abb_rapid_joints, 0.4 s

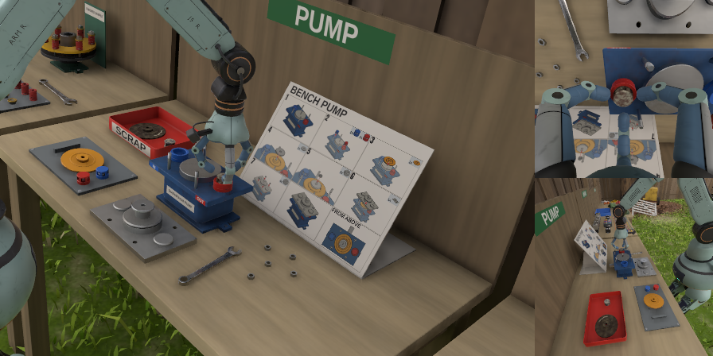R joints 20 23 104 4 46 -82, 449 -163 129, 1 0 -100, 50 87 0, 41, tips 0 -29 133, 24 14 133, -25 14 132. Torso joints 287. Base. Camera -324 -1022 758, 64 60 -48, 73 -68 12
MoveAbsJ [19.7,23.0,103.7,3.5,46.1,-82.1], vmax, fine, tool0;
g_MoveTo 41.2;
Set_thumb [0.0,-28.9,132.9];
Set_index [24.5,14.0,132.8];
Set_middle [-24.9,14.4,132.4];
Set_torso [287.5];
Set_base [0.0,0.0,0.0];

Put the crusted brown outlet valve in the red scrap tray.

MoveAbsJ [19.6,24.3,104.5,3.2,43.9,-82.0], vmax, fine, tool0;
g_MoveTo 41.9;
Set_thumb [0.0,-29.6,132.8];
Set_index [24.7,14.0,132.9];
Set_middle [-25.6,15.2,131.8];
